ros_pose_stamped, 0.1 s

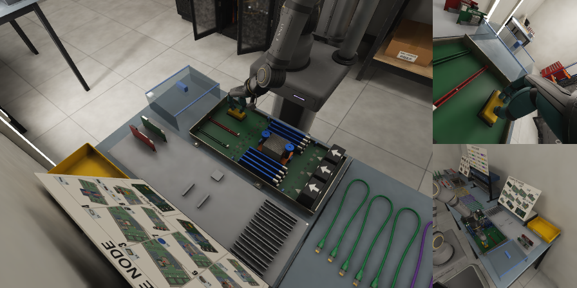R 326 -43 41, 0 0 -100, -1 -100 0, 16, tips 12 24 104, 18 53 106, 3 53 105. Base. Camera 822 309 684, -42 -40 -81, -63 77 -5
pose: {position: {x: 0.3264, y: -0.0432, z: 0.0406}, orientation: {x: 1.000, y: -0.005, z: -0.002, w: 0.001}}
gripper: {position: 0.0162}
thumb: {thumb_x: 0.0124, thumb_y: 0.0241, thumb_z: 0.1043}
index: {index_x: 0.0176, index_y: 0.0533, index_z: 0.1058}
middle: {middle_x: 0.0035, middle_y: 0.0526, middle_z: 0.1053}
base: {forward: 0.0000, left: 0.0000, turn_left: 0.000}

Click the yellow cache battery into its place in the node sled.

gripper: {position: 0.0089}
thumb: {thumb_x: 0.0125, thumb_y: 0.0280, thumb_z: 0.1042}
index: {index_x: 0.0176, index_y: 0.0491, index_z: 0.1057}
middle: {middle_x: 0.0035, middle_y: 0.0490, middle_z: 0.1052}
base: {forward: 0.0000, left: 0.0001, turn_left: 0.000}
